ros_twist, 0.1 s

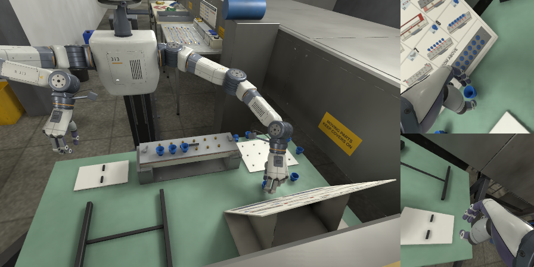R 486 -208 166, -1 1 -100, 92 -38 -1, 26, tips 15 27 125, 24 67 125, 6 68 125, -10 40 66, -21 39 60. L 700 500 33, 1 0 -100, -94 34 -1, 43, tips 15 -18 125, 24 -76 125, 7 -76 125, -10 -40 66, -21 -39 60. Base. Camera 1084 97 690, -73 21 -65, 24 97 5

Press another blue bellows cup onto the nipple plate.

right_twist: {linear: {x: 0.000, y: 0.000, z: 0.000}, angular: {x: 0.00, y: 0.00, z: 0.00}}
right_gripper: {position: 0.026}
right_thumb: {thumb_x: 0.000, thumb_y: 0.000, thumb_z: 0.000}
right_index: {index_x: 0.000, index_y: 0.000, index_z: 0.000}
right_middle: {middle_x: 0.000, middle_y: 0.000, middle_z: 0.000}
right_ring: {ring_x: 0.000, ring_y: 0.000, ring_z: 0.000}
right_little: {little_x: 0.000, little_y: 0.000, little_z: 0.000}
left_twist: {linear: {x: 0.000, y: 0.000, z: 0.000}, angular: {x: 0.00, y: 0.00, z: 0.00}}
left_gripper: {position: 0.023}
left_thumb: {thumb_x: 0.000, thumb_y: -0.060, thumb_z: 0.000}
left_index: {index_x: 0.000, index_y: 0.060, index_z: 0.000}
left_middle: {middle_x: 0.000, middle_y: 0.060, middle_z: 0.000}
left_ring: {ring_x: 0.000, ring_y: 0.000, ring_z: 0.000}
left_little: {little_x: 0.000, little_y: 0.000, little_z: 0.000}
cmd_vel: {linear: {x: 0.000, y: 0.000}, angular: {z: 0.00}}
